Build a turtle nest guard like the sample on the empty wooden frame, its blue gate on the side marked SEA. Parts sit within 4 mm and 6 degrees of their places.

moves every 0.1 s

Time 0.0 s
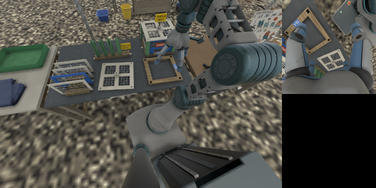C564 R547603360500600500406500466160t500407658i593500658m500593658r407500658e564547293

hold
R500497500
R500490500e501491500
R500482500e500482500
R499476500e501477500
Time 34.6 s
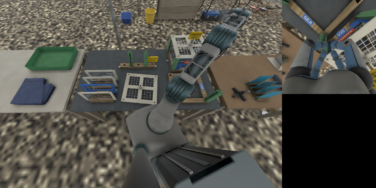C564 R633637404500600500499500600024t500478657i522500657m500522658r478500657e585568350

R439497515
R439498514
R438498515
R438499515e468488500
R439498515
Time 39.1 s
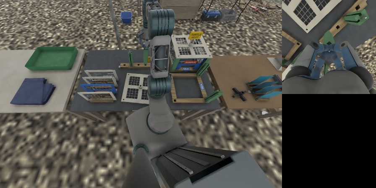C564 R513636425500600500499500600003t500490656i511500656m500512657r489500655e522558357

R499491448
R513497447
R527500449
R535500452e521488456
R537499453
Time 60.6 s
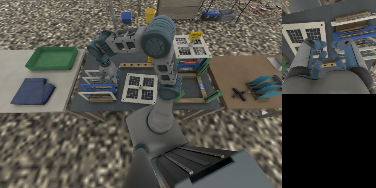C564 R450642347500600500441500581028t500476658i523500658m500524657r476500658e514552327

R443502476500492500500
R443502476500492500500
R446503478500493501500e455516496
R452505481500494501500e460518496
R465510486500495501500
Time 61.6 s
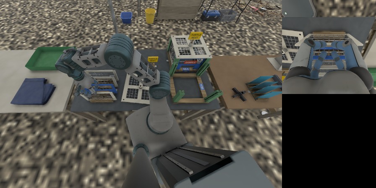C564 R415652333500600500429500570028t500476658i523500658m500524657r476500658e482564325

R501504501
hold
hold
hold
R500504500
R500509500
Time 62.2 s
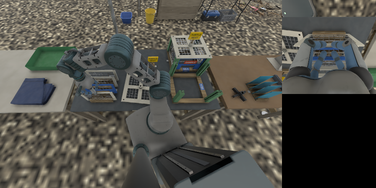C564 R415654334500600500429500570028t500476658i523500658m500524657r476500658e482565325

R500513500500499500500
R500515500t500506500i494500500m500495500r505500500
R500513500
R500509500t500506500i494500500m500495500r505500500
R500504500t500506500i494500500m500495500r505500500
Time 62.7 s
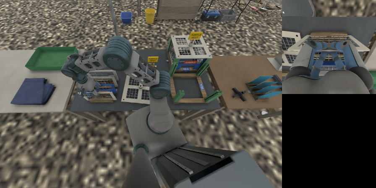C564 R415661333500600500428500570019t500482658i518500658m500520657r480500658e480567326

Rt500506500i494500500m500495500r505500500
Rt500506500i494500500m500495500r505500500
Rt500502499i497500499m500498499r502500499
Rt500511493i483500489m500483490r517500490
Rt500521486i469500477m500469478r531500478
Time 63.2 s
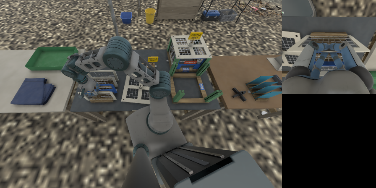C564 R415661333500600500428500570009t500487657i513500657m500516657r485500657e480567326

Rt500527481i461500468m500461469r539500469
Rt500525483i463500470m500462471r538500471
Rm500463472
Ri464500471
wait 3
R501490500
R501480500
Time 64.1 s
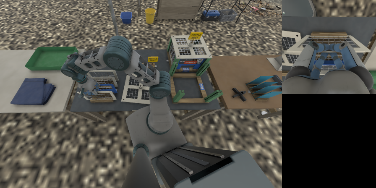C564 R415658333500600500428500570007t500489656i511500656m500514656r486500656e481566325

R500470500
R501462500
R505457501
R511457503
R523461507
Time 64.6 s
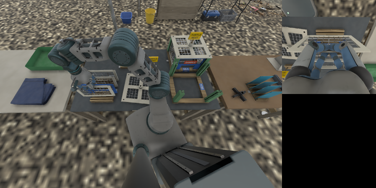C564 R418638334500600500428500570007t500489656i511500656m500514656r486500656e487559325

R535467510
R546475512
R552481513
R554484514
R555484514
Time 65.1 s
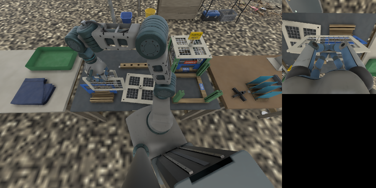C564 R444626341499600500428499570007t500489656i511500656m500514656r486500656e511551325

R555484515
R555484515
R554484514
R554484514
R554485515
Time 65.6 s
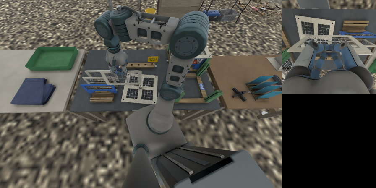C564 R474617349499600500428499570007t500489656i511500656m500514656r486500656e537546320

R555486516
R555486516500501499500
R554487516
R554488518
R554489518
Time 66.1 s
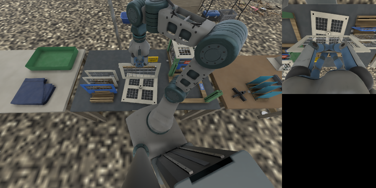C564 R503611357500600500429500570007t500489656i511500656m500514656r486500656e556546310

R555490518
R555491519
R554493520
R554494521e508499494
R554495521
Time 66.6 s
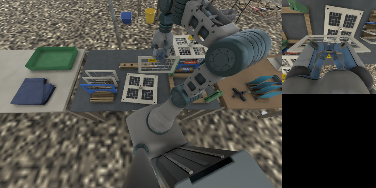C564 R530607366500600500429500570007t500489656i511500656m500514656r486500656e563546302

R554496521
R553497523
R553498524
R554499523
R553499524
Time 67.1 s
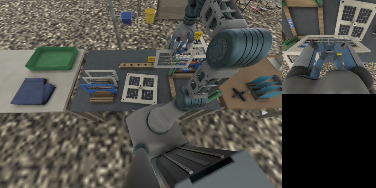C564 R562605379500600499429500570007t500489656i511500656m500514656r486500656e564546306

R553500524
R553501524t500523484i464501471m499463471r537501471
R554500524e518511528
R553500525e521514531
R554500525501501500500e521516533
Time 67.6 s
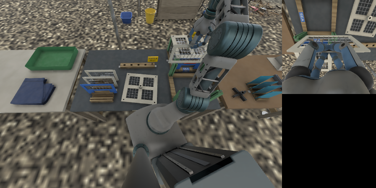C564 R591605391500600499429500570007t500489656i511500656m500514656r486500656e572550321

R553500525e522518535
R549502522
R542506518
R526514513
R511522507
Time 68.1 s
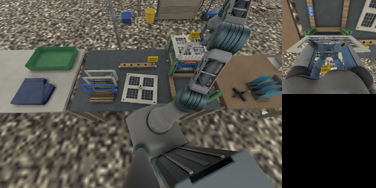C564 R612609399499600500429500571007t500489656i511500656m500514656r486500656e582559335

R503520502
R500512501
R500506500i464501471m499463471r537501471
R499504500i464501471m499463471r537501471
R499502500i464501471m499463471r537501471
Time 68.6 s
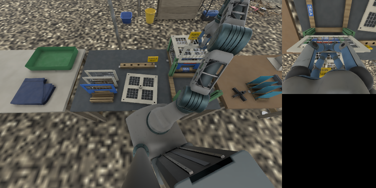C564 R612615400500600500429500571007t500489656i511500656m500514656r486500656e583560335

Ri464501471m499463471r537501471
Ri464501471m499463471r537501471
Ri464501471m499463471r537501471
R500499500i464501471m499463471r537501471
Ri464501471m499463471r537501471
Ri464501471m499463471r537501471
Rt499523485i464501471m498463471r537501471
R500500500i464501471m498463471r537501471
R500503500i464501471m498463471r537501471
R500506500i464501471m498463471r537501471e498498500
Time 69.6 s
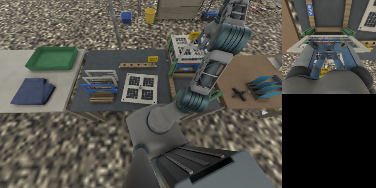C564 R612615400500600500429500571007t500489656i511500656m500514656r486500656e583560335

R500508499i464501471m498463471r537501471e497496500
R499508500i464501471m498463471r537501471e498496500
R499508500i464501471m498463471r537501471
R500510500i464501471m498463471r537501471
R500517499i464501471m498463471r537501471
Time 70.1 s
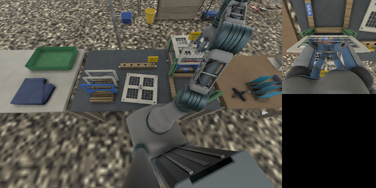C564 R612621400500600500429500571007t500489656i511500656m500514656r486500656e582559334

R500525500t499523485i464501471m498463471r537501471
R500531500t499523485i464501471m498463471r537501471
R500535500t499523485i464501471m498463471r537501471
R500537499t499523485i464501471m498463471r537501471
R500537499t499523485i464501471m498463471r537501471
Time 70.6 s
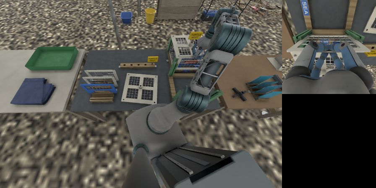C564 R612636400500600500429500571007t500489656i511500656m500514656r486500656e583560335

R500536500t499523485i464501471m498463471r537501471
R500535500t499523485i464501471m498463471r537501471
R500528500t499523485i464501471m498463471r537501471
R500521499t499523485i464501471m498463471r537501471
R500513499t499523485i464501471m498463471r537501471
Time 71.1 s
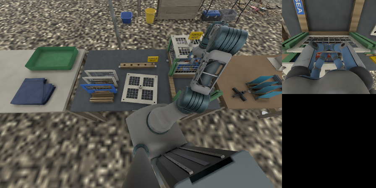C564 R612655400500600500429500571007t500489656i511500656m500514656r486500656e585564338

R499508500i464501471m498463471r537501470
Ri464501471m498463471r537501470
R500500500i464501471m498463471r537501471
R500500500t499522485i464501471m498463470r537501470
Rt499522485i464501471m498463470r537501470
Rt499517490i471501480m498470480r530501480
Rt500506497i490500494m499489494r511500494
Rt500499500i501500500m500501500r499500500
Rt500497500i503500500m500503500r497500500
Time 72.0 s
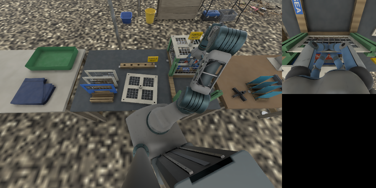C564 R612657400500600500429500571010t500487657i513500657m500516657r484500657e585564339

Rt500495500i505500500m500505500r495500500
Rt500490500i510500500m500509500r491500500
Rt500490500i511500500m500510500r490500500
Rt500494501i507500501m500505501r495500501
R500500500m500500501r500500501
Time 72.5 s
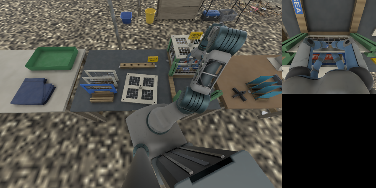C564 R612658400500600500429500571030t500476657i525500658m500525657r475500657e585564339

Ri500500501
Rt500501500i499500500
hold
R500498500
R500491500
R499482500
R496472497
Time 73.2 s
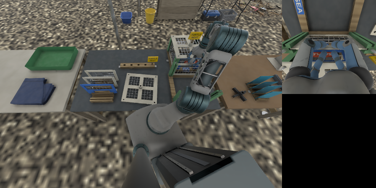C564 R612652400500600500429500571028t500477657i524500658m500523658r477500658e585563338

R490467493
R474474483e488484476
R459486475
R448494474
R442498478
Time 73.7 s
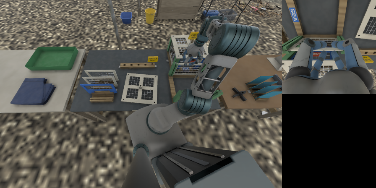C564 R593643390501600501429500571028t500477657i524500658m500523658r477500658e576554325

R438500483
R438500485
R437501486499499501500
R437501487
R438500486
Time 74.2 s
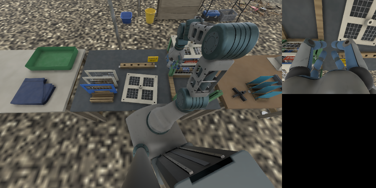C564 R559643382500600501429500570028t500477657i524500658m500523658r477500658e565548316

R438500486
R438500487
R438500487
R438500486
R438500486
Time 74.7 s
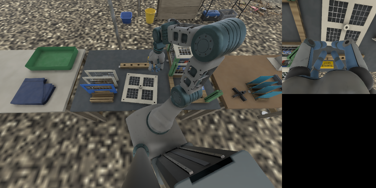C564 R525643375500600500429500570028t500477657i524500658m500523658r477500658e556547316

R438500487
R438500487
R438500486
R438500486e472505515
R439500487e470507515
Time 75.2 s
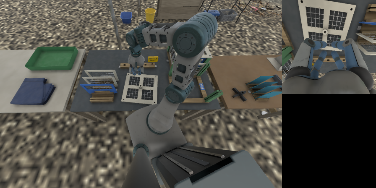C564 R492643367501600500429500570028t500477657i524500658m500523658r477500658e543548323

R440500487
R438500487
R437500486
R438500486
R439500487
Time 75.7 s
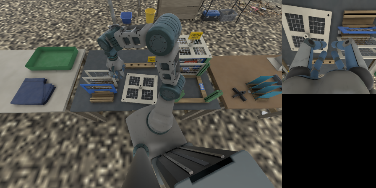C564 R458643360500600500429500570028t500477657i524500658m500523658r477500658e521551330

R439500487
R439500486
R438500486
R439501487
R446502488
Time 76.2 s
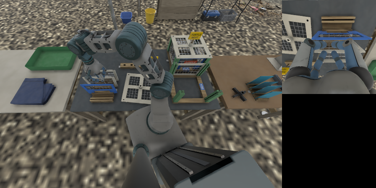C564 R425643353500600500429501570028t500477657i524500658m500523658r477500658e494558332

R455505490
R472514494e475515500
R487522498e488512501
R497519500e494509502
R500513500
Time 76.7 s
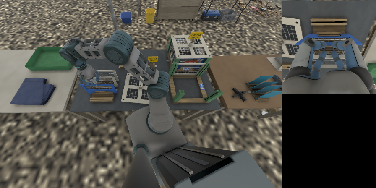C564 R414651351500600500429500570028t500477657i524500658m500523658r477500658e481566332

R501508500
R501505500
hold
hold
hold
R501504500
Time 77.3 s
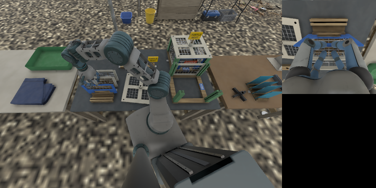C564 R414653351500600500429500570028t500477657i524500658m500523658r477500658e481566332

R501509500
R500513500
R500514500500499500500t500505500i495500500m500495500r505500500
R500512500
R501509500i495500500m500495500r505500500
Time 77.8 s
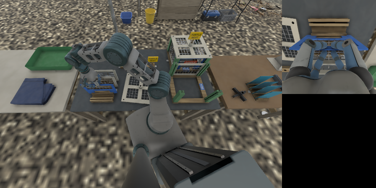C564 R415659351500600500428500570023t500479657i522500658m500522658r479500658e480568333

R500505500t500505500i495500500m500495500r506500500
Rt500505500i495500500m500495500r505500500
R500500500t500505500i495500500m500495500r506500500
Rt500499500i494500500m500499500r501500500
Rt500506497i491500495m500491495r510500495
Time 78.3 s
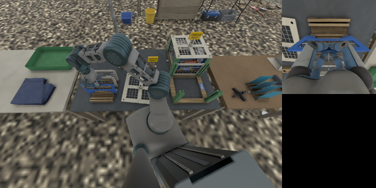C564 R415660351500600500428500570013t500484658i515500659m500516658r484500659e479568333

Rt500516490i476500484m500475484r525500484
Rt500525483i464500472m500463472r538500471
Rt500526483i463500470m500462470r539500469
R500497500t500524484m500463471
R500490500
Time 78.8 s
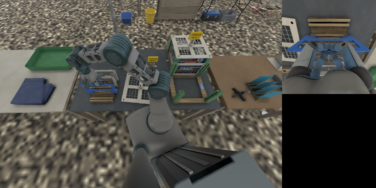C564 R415660351500600500428500570007t500487656i513500656m500513656r487500657e480568333

R500481500
R500470500
R501461500
R505456501500501500500
R510456502500502500500
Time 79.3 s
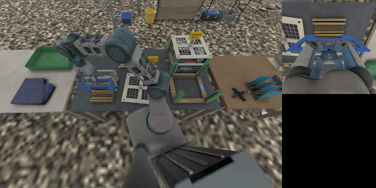C564 R416641351499600500429499570007t500487656i512500656m500513656r487500657e484563332

R521458504500504499500
R532461506500506499500
R543466508500508500500
R549471510500510500500
R551473510499510499500
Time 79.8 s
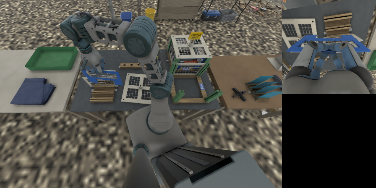C564 R436623355499600501439499580007t500487656i512500656m500513656r487500657e502553330

R552473510499510499500
R553475510500510499500
R554476509500511500500
R555479508499511500500
R556482508499511499500
